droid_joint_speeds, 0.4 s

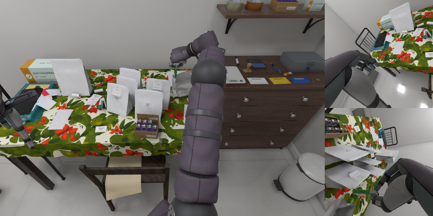R joints 41 35 -29 63 -118 -66 28, 579 -738 317, 47 -37 -80, 61 79 -2, 0, tips 15 32 139, 15 52 140, 7 38 66, -10 37 57, -23 36 52. L joints -7 23 26 90 125 -54 -129, 583 -3 390, 0 0 -100, -100 0 0, 114, tips 15 24 137, 21 -109 141, 4 -109 141, -13 -110 136, -28 -111 118. Torso joints 539. Camera 30 -61 837, 50 -51 -70, -72 -70 0

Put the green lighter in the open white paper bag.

[0.14, 0.24, 0.01, -0.26, 0.25, 0.23, 0.12, 1.00, 0.000, 0.000, 0.000, 0.000, 0.000, 0.000, 0.000, 0.000, 0.000, 0.000, 0.000, 0.000, 0.000, 0.000, 0.000, 0.00, 0.00, 0.00, 0.00, 0.00, 0.00, 0.00, 0.00, 0.000, 0.000, 0.000, 0.000, 0.000, 0.000, 0.000, 0.000, 0.000, 0.000, 0.000, 0.000, 0.000, 0.000, 0.000, 0.000]
